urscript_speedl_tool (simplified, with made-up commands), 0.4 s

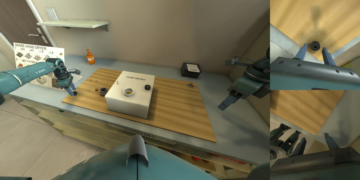R 365 279 224, 0 100 0, 89 0 46, 64. L -441 442 462, -1 100 0, 26 0 -97, 51. Base. Head 1 43. Camera 485, 0 68 73, 100 0 0

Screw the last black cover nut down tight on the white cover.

right: speedl(in_tool([0.000, 0.000, 0.000, 0.00, 0.00, 0.00]), a=5)
right: rq_move(107)
left: speedl(in_tool([0.001, 0.002, 0.037, 0.00, 0.00, 0.02]), a=5)
left: rq_move(187)
set_base([0.000, 0.000, 0.000])
set_head([0.00, 0.00])
